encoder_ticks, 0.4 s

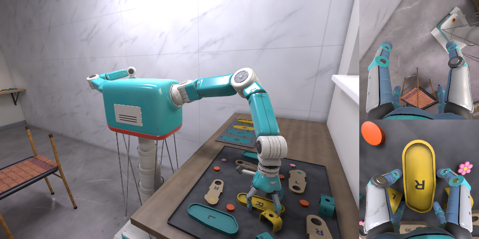R joints 101 118 124 73 -124 -54 -108, -238 -698 19, -1 0 -100, 68 -73 -1, 91, tips 0 -52 123, 53 0 124, 0 52 123, -52 0 123. L joints 46 89 -25 126 -77 101 -39, 340 376 187, 0 0 -100, 0 -100 0, 126, tips 0 73 123, 73 0 123, 0 -73 123, -73 0 123. Torso joints 406. Base. Camera -805 -718 509, 81 48 -33, 49 -87 -5
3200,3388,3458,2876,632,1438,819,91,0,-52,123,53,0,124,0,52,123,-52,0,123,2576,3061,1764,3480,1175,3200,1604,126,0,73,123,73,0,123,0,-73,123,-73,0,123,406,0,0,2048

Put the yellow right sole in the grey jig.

3200,3388,3458,2877,632,1438,819,67,0,-46,123,41,0,123,0,39,123,-40,0,123,2576,3061,1764,3480,1175,3200,1604,126,0,73,123,73,0,123,0,-73,123,-73,0,123,406,0,0,2048
